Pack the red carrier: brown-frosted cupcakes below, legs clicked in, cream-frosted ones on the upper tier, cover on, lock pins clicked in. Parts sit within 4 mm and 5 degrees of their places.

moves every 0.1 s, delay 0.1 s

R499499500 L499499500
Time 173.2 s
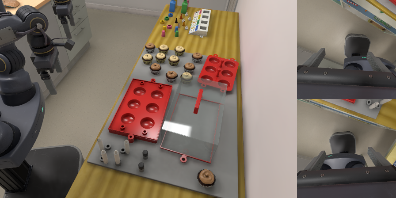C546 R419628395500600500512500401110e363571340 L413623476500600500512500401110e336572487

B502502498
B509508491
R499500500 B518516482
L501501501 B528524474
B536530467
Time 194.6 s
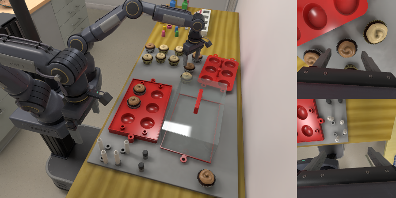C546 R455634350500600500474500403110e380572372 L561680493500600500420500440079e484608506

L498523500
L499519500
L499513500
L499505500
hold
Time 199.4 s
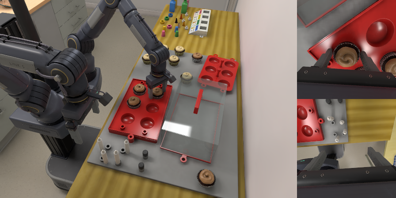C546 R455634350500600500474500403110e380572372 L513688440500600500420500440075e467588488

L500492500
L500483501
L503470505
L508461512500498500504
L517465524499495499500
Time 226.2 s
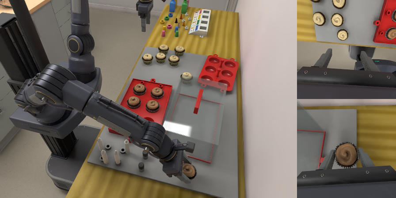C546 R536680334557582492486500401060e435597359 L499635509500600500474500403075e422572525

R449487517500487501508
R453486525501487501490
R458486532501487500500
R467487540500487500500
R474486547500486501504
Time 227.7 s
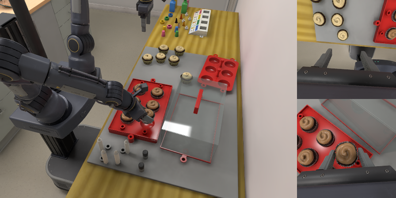C546 R502674394550582528548500412059e411580362 L499635509500600500474500403075e422572525

hold
R499501500
R499499500
hold
hold
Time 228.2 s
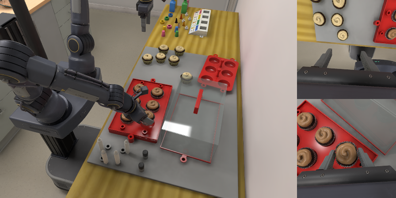C546 R502678395550582528549500413059e413582362 L499635509500600500474500403075e422572525

hold
R499505502
R500510503
R500516503
R500517501
R499514500
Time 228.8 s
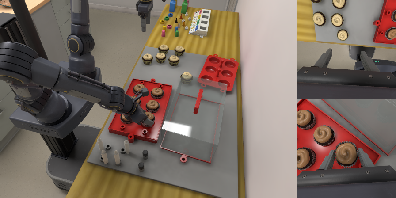C546 R502682396550582528549500413059e416583362 L499635509500600500474500403075e422572525

R499509499500500500516
hold
hold
hold
hold
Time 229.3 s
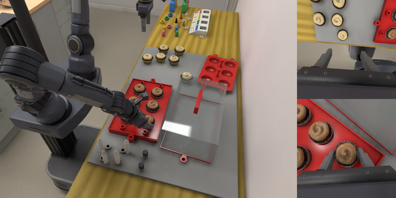C546 R502687396550582528549500413063e419585361 L499635509500600500474500403075e422572525

hold
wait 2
R499494500
R499486500
R498472499
R496461496499500502465
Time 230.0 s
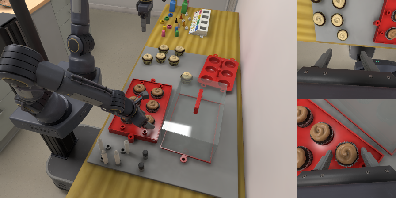C546 R502685396550582528549500413075e418584361 L499635509500600500474500403075e422572525

R492458487497501505500
R488461479495502509500
R484473473494503513500
R481485470492504516500
R481495469492504517500
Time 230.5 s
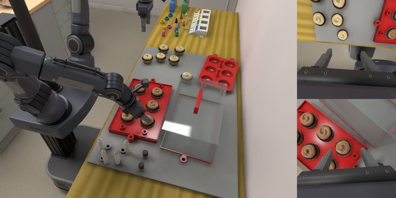C546 R498666388541589521546500411066e405577365 L499635509500600500474500403075e422572525

R481500468492504516500
R480504467492503516500
R479504467493503516500
R479504467494503514500
R481504468494503512500
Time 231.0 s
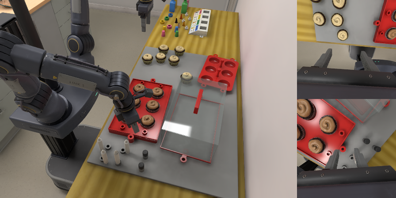C546 R488666371514599507541501409040e408578366 L499635509500600500474500403075e422572525

R486503477496502508500
R491501486498501505500
R495500493
hold
hold
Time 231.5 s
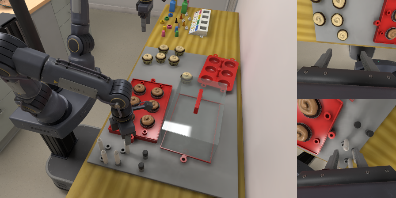C546 R482667360500600500538500407040e409579365 L499635509500600500474500403075e422572525

R499499501
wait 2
R499504501
R499510501
R498518501
R498524501
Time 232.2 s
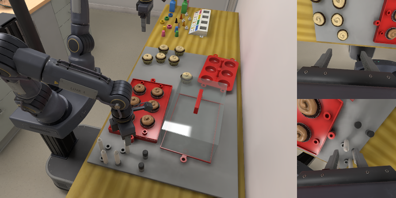C546 R482669360500600500538500407040e410579365 L499635509500600500474500403075e422572525

R499525500
R499521500
R499515500
R499509500
R499504500
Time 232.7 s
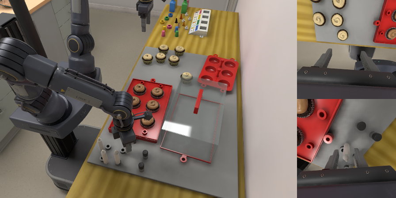C546 R482681361500600500538500407040e415581364 L499635509500600500474500403075e422572525

hold
hold
R499499501499500500460
hold
hold
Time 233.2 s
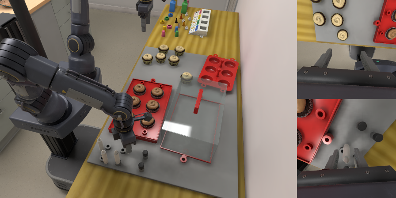C546 R482682361500600500538500407040e415581364 L499635509500600500474500403075e422572525

hold
hold
hold
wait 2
R499498500
R499493500
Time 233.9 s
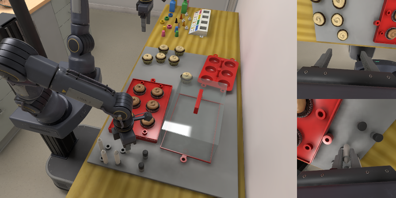C546 R482682361500600500538500407017e415581364 L499635509500600500474500403075e422572525

R499485501
R499472504
R500462509
R502462522
R503469536
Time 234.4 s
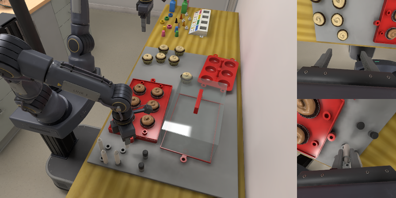C546 R482671362500600500538499407017e411579365 L499635509500600500474500403075e422572525

R505481547
R506491553
R506498555
R505499556
R505500554
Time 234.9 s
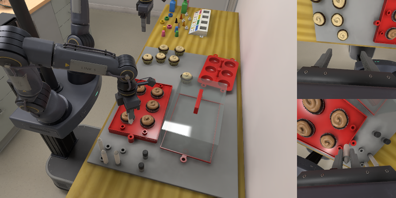C546 R485662387500600499537499407017e413577372 L499635509500600500474500403075e422572525

R506500555501499500500
R506500555
R506499555
R506499555
R505499554
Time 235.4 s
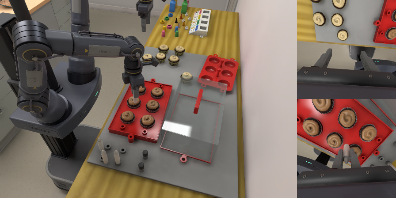C546 R488662416500600499538500408017e423578381 L499635509500600500474500403075e422572525

R505500554 L499499500
R505500555
R506501554
R506503551
R504510543
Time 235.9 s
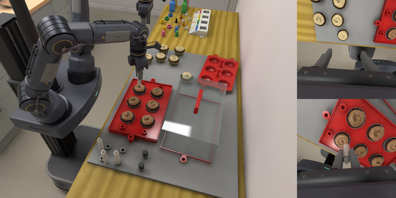C546 R492663444500600499538500408017e434582397 L499635509500600500474500403075e422572525

R503515534
R502515519
R500512508
R499507501
hold
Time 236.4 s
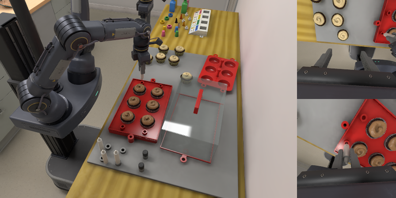C546 R494669460500600500538500408017e440587408 L499635509500600500474500403075e422572525

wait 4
R498499499
hold
hold
R499499499
hold
hold
R499501499
R499503499
R499505498
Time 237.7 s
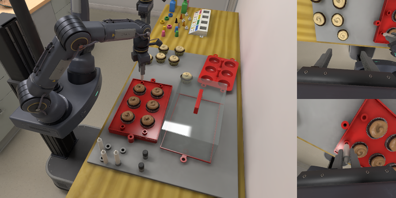C546 R494670460500600500538500408017e440587407 L499635509500600500474500403075e422572525

R499505498
R499504499501500500500
R499504500
R498504500
R498504499
